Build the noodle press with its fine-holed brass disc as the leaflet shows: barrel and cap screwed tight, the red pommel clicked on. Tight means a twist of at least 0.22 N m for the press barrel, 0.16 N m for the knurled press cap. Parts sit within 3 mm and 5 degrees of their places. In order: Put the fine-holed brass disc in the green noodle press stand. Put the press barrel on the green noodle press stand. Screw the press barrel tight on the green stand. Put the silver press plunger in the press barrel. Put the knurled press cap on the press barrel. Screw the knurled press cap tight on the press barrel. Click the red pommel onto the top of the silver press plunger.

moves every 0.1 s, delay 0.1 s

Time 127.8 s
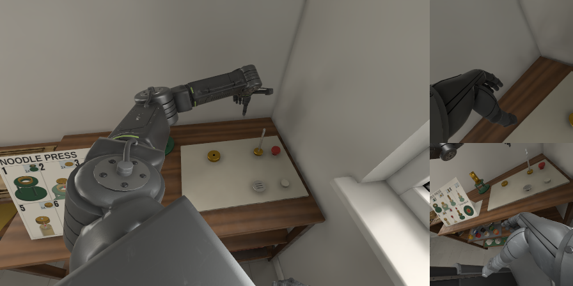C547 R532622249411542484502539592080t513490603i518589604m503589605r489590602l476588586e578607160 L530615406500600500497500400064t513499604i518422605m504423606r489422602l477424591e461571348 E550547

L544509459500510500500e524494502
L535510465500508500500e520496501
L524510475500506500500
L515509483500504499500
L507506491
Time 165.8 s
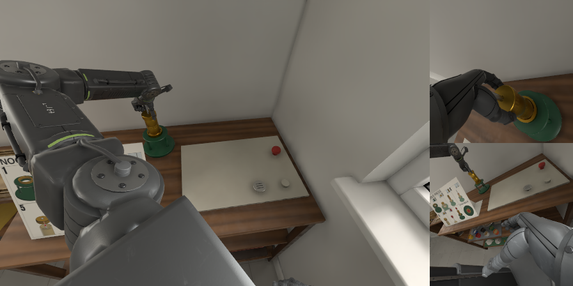C547 R533622249411542484502539592080t513490603i518589604m503589605r489590602l476588586e579607160 L429619402499600499571500430055t513495605i520428605m506428605r492466555l482467550e412546324 E550547

L500499498500541499500t501477497i499513499m500513498r500500498l500500498e486491481
L500499498500551500500r500500498
L500499498500556500500r500500498l500500498
L500499498500554499500r500500498l501500498
L499499498501550499500
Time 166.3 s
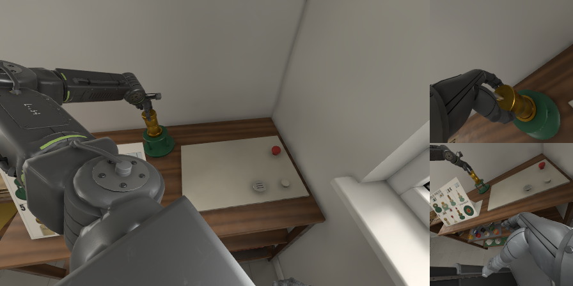C547 R533621249411542484502539592080t513490603i518589604m503589605r489590602l476588586e579607160 L430619402499600498514498401052t513493605i520428605m505428605r492466551l482467546e407542318 E550547

L499498499502547499500i499514499r500500498l500500498
L499498499502546500500
L499499500501548500500
L500499499500553499500t500478497r499499499l500499499
L501499499500559498500
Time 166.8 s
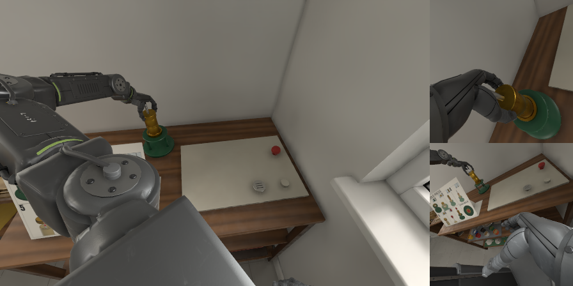C547 R532621249411542484502539592080t513490603i518589604m503589605r489590602l476588586e579607160 L429619402498600499456498410052t515494605i520428605m506428605r492466549l482467544e404547315 E550547

L501499499500562498500
L501499499500561498500
L500499499501552499500t498478497r500499499l500499499
L500498499501541499500
L500498500501526500500
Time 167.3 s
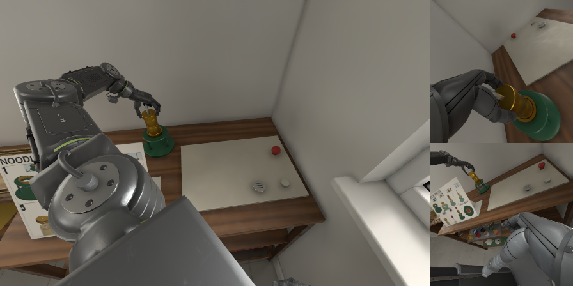C547 R532621249411543484502538592080t513490603i518589604m503589605r489590602l476588586e579607160 L429620402499600500403499475052t514494605i521428605m505428605r491465547l482465543e414557328 E550547

hold
hold
L500498499
hold
hold
hold
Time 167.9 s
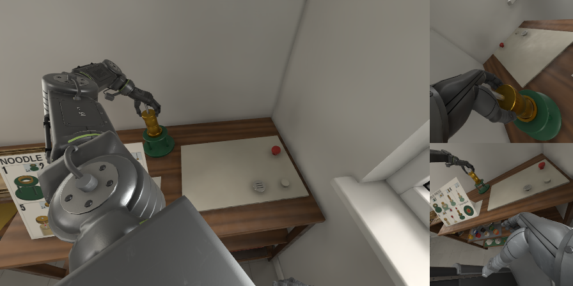C547 R532621249411542484502539592080t513490603i518589604m503589605r489590602l476588586e579607160 L429619403499600501400499491052t514494605i521429605m506429605r491465547l482465542e421556334 E550547

L500499499
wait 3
Lt499486499i499508500m500507499
L500498499500499500500t500498500i500501500m500501500
L500498499499496500500t500501500i500499500m500499500
L500499499499492500500t500501500i500499500m500499500
L500499499500484500500t500501500i500498500m500498500
L500499498500475500500t500502500i500498500m500498500
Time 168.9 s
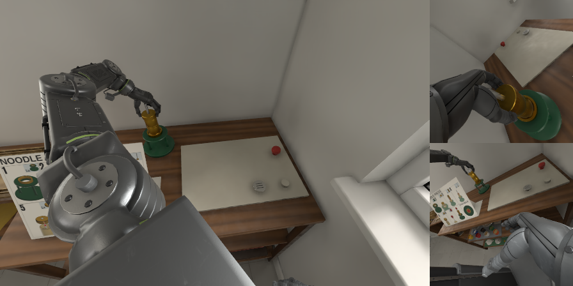C547 R532621249411542484502539592080t513490603i518589604m503589605r489590602l476588586e579607160 L429619402499600500401499488056t515496605i521427605m506427605r491465547l482465542e420556333 E550547

L500499498500460500500t499505500i500494500m500494500r500500501l500501502
L500498497501447500500t499505500i499495500r500501503l500501503
L500497498501438500500t499502500i499497500l501502505
L500495498502435499500t499500500m499499500r500501506l500501503
L501495499503440499500l500500503
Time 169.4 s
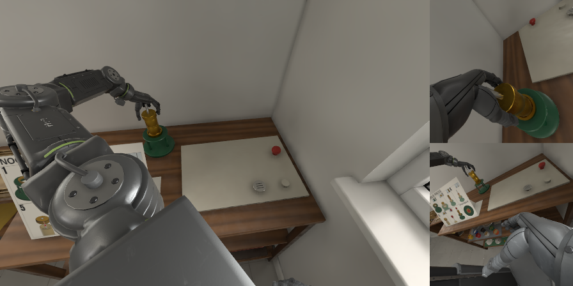C547 R533621249411542484502539592080t513490603i518589604m503589605r489590602l476588586e579607160 L429621402497600498423497436067t514501605i520421605m506421606r492466550l482466546e407554320 E550547

L503495499503447499500l500500501
L505497499502453499500r500500502l500500501e509463505
L505499498502453498500l500500501e508480507
L504500499502449499500e507496509
L501498501503443500500l501500501e507506511
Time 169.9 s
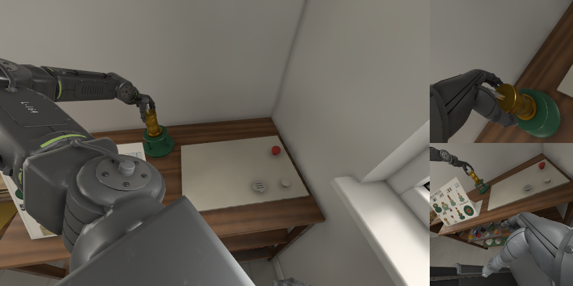C547 R532621249411542484502539592080t513490603i518589604m503589605r489590602l476588586e579607160 L429620402499600497489497401067t513501605i520421605m505421606r492466555l481467549e406539317 E550547

L499497501503438501500
L499497501503440501500
L500498500502448501500
L500498499501463501500l500501501
L499499498500478501500
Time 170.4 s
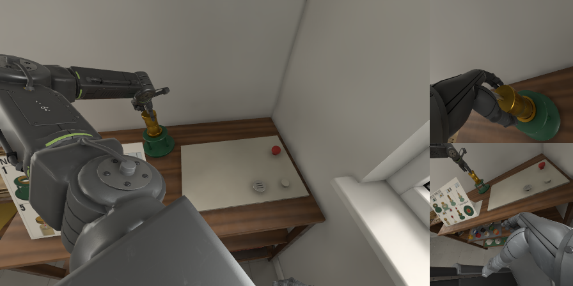C547 R532621249411543484502539592080t513490603i518589604m503589605r489590602l476588586e579607160 L429619402501600499557499418067t513501605i520421605m505421606r492466555l482467549e411543323 E550547

hold
L499499498
hold
hold
Lt500497500i500503500m500503500
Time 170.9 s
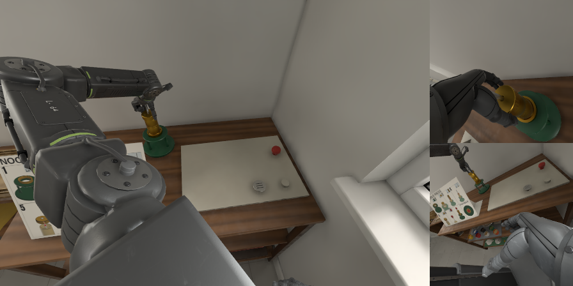C547 R532621249411542484502539592080t513490603i518589604m503589605r489590602l476588586e579607160 L429619403500600500577500436067t513501605i520421605m505421606r492466555l482468550e413545326 E550547

L500499498500501500500t500495500i500505500m500505500
L500499498500502500500i500505500
L500499498500502500500t500496500i500505500m500505500
L500499498500503500500t500496500i500505500m500505500
L500499499500505500500t500496500i500501500m500502500
L500499498500509500500t500496500i500502500m500502499
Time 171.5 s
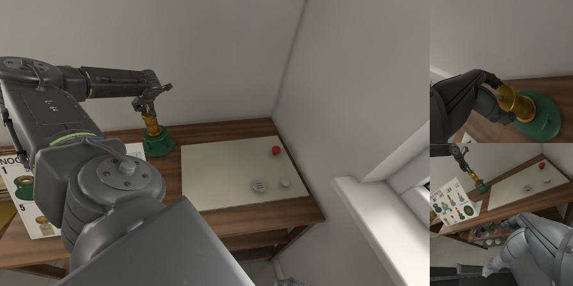C547 R532621249411542484502539592080t513490603i518589604m503589605r489590602l476588586e579607160 L429619402500600500575500434056t513496605i520427605m505426606r492466555l482468550e413545326 E550547

L500499498500514500500t500487500i499506500m500506499r500500498l500499498
L500499498500524500500t500478498i499511500m500511498l501500498
L500499499500535500500t500477497i499512499m500512498r500500497l501500498
L499499499500547500500t500477497i499513499m501513498l501500498
L499499498500554499500i499512499r500500498e488488482
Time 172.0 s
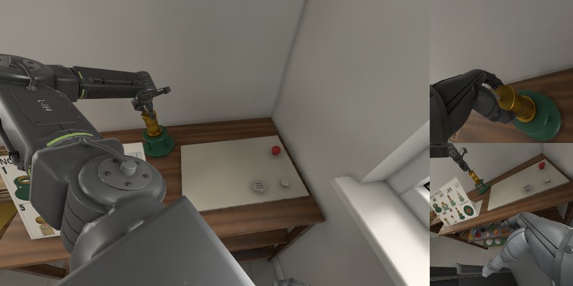C547 R532621249411542484502539592080t513490603i518589604m503589605r489590602l476588586e579607160 L429619402500600499561500421053t513493605i520428605m504427605r492466554l482467548e410542323 E550547

L500499498500555499500r500500498l500500498
L499499498501551499500m500512498r500500498l500500498
L499499499501547500500
L498498499502545500500r500500498l500499498
L498499500501546499500
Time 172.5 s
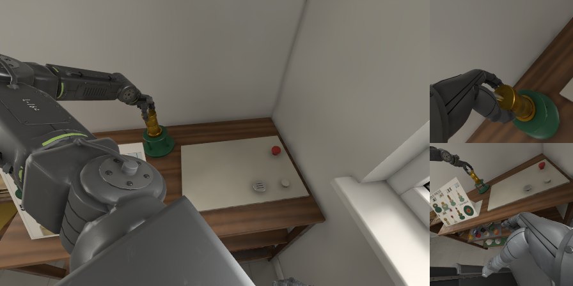C547 R532622249411542484502539592080t513490603i518589604m503589605r489590602l476588586e579607160 L429620402499600498487498401052t513493605i520428605m505427605r492466550l482467545e407539317 E550547

L499499500501550499500
L500499499500556498500r500499499l500499499
L500499499500560498500
L501500499500562498500t497478496r500499499l500499499
L501499499501558498500
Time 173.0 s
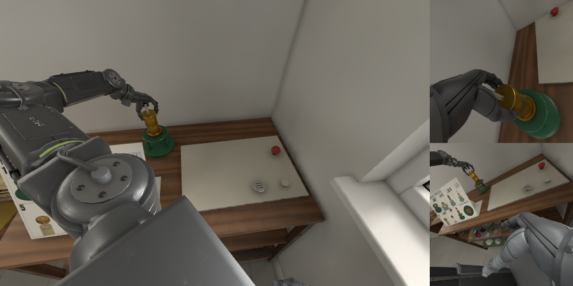C547 R532621249411542484502538592080t513490603i518589604m503589605r489590602l476588586e579607160 L429620402498600499432498427052t515493605i520428605m505428605r492466548l482466544e406553319 E550547

L501498500501548498500
L500498500501535499500t498478497r500499499
L500498501501521500500
L501498500
hold
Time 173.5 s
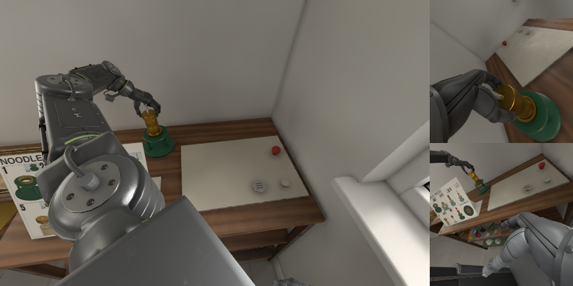C547 R532622249411542484502539592080t513490603i518589604m503589605r489590602l476588586e579607160 L429620402500600500401500486052t514493604i520428605m505427605r492465547l482465543e420556333 E550547

hold
hold
L500499499
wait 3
L501499500500499500500t498479498i499511500m500511499
L501498500t499491500i499505500m500505500
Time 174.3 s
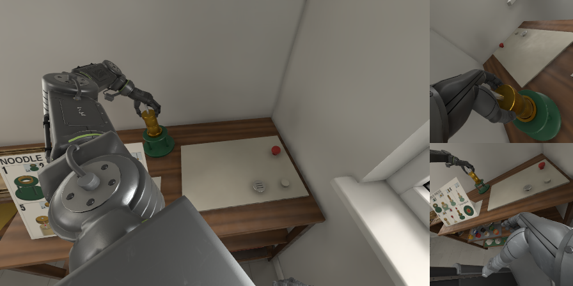C547 R532621249411542484502539592080t513490603i518589604m503589605r489590602l476588586e579607160 L429620402500600501400500492052t514493604i521428605m505428605r492464547l482465543e421556334 E550547

L501498500500496500500t500501500i500499500m500499500
L501499500499492500500
L500499499499484500500t500501500i500498500m500498500
L500499499500474500500t500501500i500498500m500498500
L500499498500460500500t500503500i500496500m500496500
